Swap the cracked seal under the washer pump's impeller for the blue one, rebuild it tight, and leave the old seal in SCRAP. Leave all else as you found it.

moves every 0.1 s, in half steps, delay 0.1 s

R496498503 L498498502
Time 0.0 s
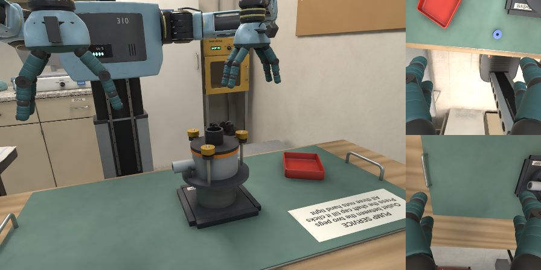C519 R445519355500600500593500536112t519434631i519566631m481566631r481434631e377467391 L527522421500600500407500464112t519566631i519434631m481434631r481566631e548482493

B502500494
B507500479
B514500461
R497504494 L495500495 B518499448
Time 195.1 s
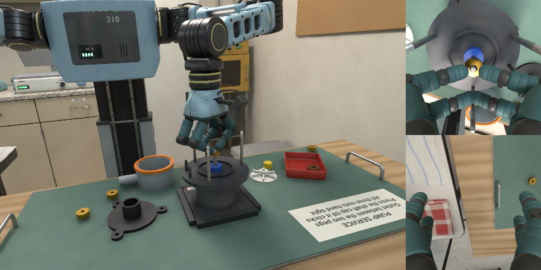C519 R382519359500600500599500517112t519434631i519566631m481566631r481434631e322469406 L498552375500600500431500428010t519513609i519487609m481494608r481506608e538483439

L500524502
L500530502
L500526502
L500518502
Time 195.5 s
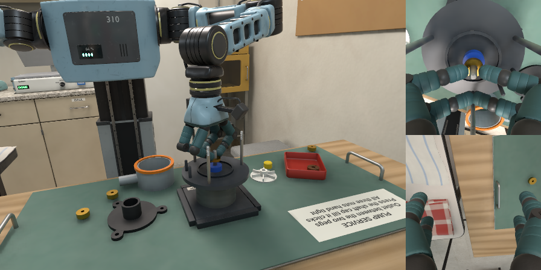C519 R382519359500600500599500517112t519434631i519566631m481566631r481434631e322469406 L498556375500600500431500428010t519513609i519487609m481494608r481506608e538484438

L500512502
L498506502
hold
hold
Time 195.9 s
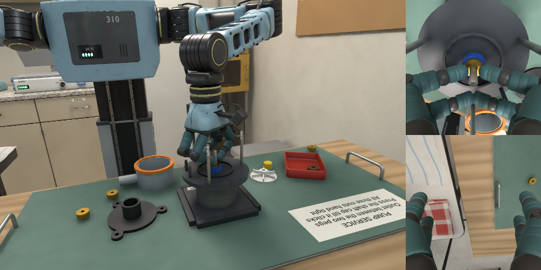C519 R382519359500600500599500517112t519434631i519566631m481566631r481434631e322469406 L498558375500600500431500428010t519513609i519487609m481494608r481506608e538485438

Lt500497499i500506496m500504498r500496498
L500500502t500499500i500502499m500501499r500499499
Lt500501500i500499500m500499500r500501500
Lt500503500i500496500m500497500r500503500
Lt500506500i500494500m500495500r500505500
Lt500511500i500490500m500487500r500513500
Lt500506500i500494500m500488500r500512500
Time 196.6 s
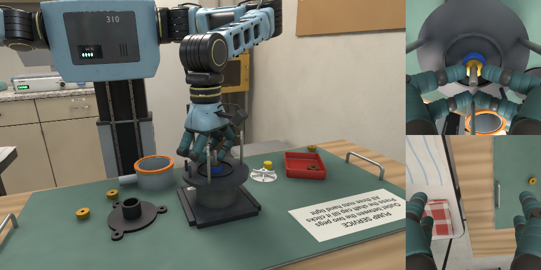C519 R382519359500600500599500517112t519434631i519566631m481566631r481434631e322469406 L498558375500600500431500428018t519517609i519483609m481490608r481510609e538485438

Lt500502500i500497500r500510500
Lm500495500r500505500
hold
L500496502
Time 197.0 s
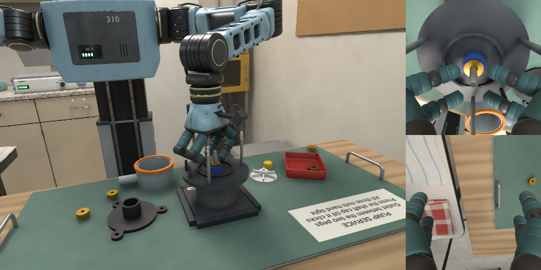C519 R382519359500600500599500517112t519434631i519566631m481566631r481434631e322469406 L498558375500600500431500428027t519522609i519479609m481479609r481521609e538485438

L500482502
L498464502
L498442502
L498428502
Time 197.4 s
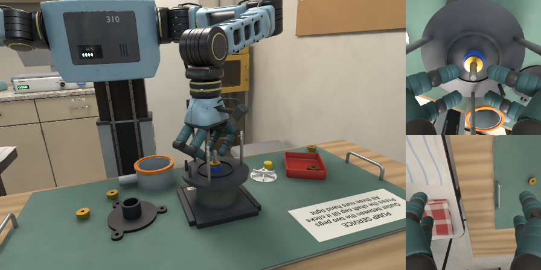C519 R383519359500600500599500517112t519434631i519566631m481566631r481434631e322469406 L498553375500600500431500428026t519521609i519479609m481479609r481521609e538483439

L500420502
L500422502
L500430502
L500444502
